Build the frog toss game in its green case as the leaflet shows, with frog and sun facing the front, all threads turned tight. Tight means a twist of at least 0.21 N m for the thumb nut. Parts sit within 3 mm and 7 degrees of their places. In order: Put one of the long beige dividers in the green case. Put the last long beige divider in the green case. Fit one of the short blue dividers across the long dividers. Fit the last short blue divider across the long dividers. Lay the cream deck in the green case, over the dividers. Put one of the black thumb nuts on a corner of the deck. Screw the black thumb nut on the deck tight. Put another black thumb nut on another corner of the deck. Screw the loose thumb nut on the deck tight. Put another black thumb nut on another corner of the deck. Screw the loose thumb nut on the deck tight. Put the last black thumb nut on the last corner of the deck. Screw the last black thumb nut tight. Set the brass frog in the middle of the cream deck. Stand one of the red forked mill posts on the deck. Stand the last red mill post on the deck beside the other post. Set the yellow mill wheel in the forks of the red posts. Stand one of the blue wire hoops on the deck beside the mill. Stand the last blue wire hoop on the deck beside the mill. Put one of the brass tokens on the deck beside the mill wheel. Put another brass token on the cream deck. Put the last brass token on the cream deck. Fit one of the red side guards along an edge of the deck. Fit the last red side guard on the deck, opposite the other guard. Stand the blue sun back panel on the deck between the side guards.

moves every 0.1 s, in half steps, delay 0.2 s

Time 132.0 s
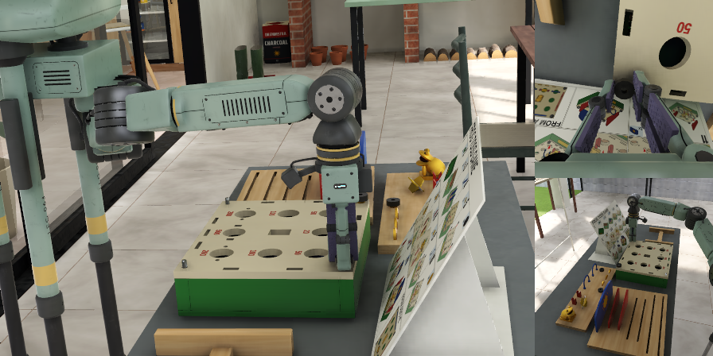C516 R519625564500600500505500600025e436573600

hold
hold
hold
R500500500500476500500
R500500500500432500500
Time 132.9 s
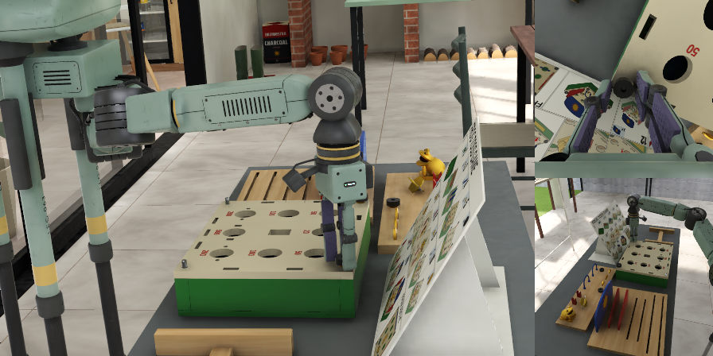C516 R519624565500600500464500593034e436574600

R500500500500388500500
R500500500500386500500
R500500500500386500500
R500500500500386500500
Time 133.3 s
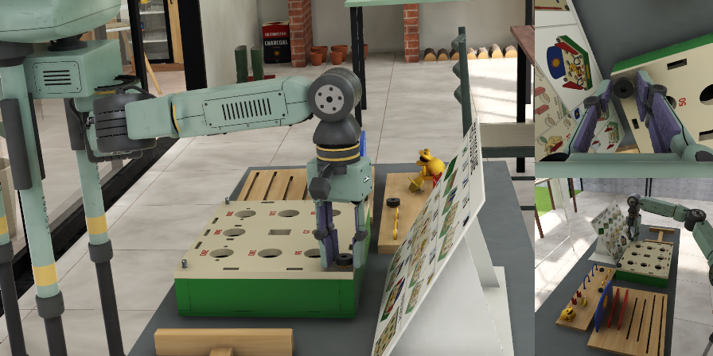C516 R519625565500600500407500537034e436576599

R500500500500386500500
R500500500500386500500
R500500500500384500500
R500500500500386500500
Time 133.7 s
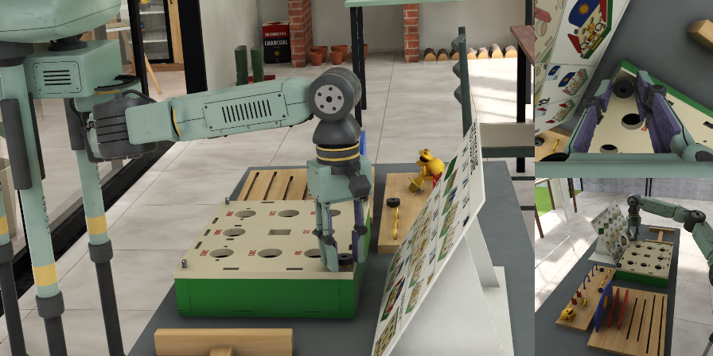C516 R519625564500600500406500467034e437578599

R500500500500388500500
R500500500500388500500
R500500500500386500500
R500500500500386500500
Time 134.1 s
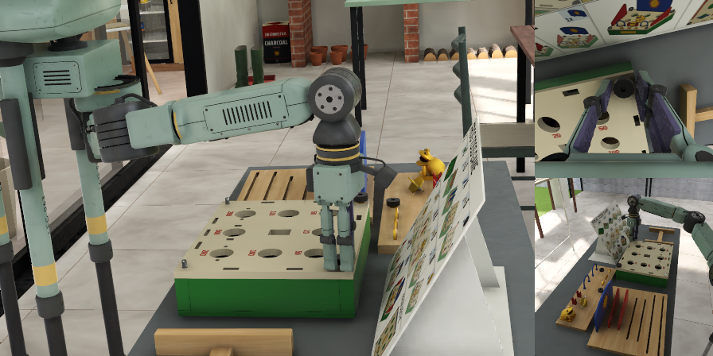C516 R519625564500600500469500405034e437579598

R500500500499386498500
R500500500499386498500
R500500500498388501500
R500500500498386501500
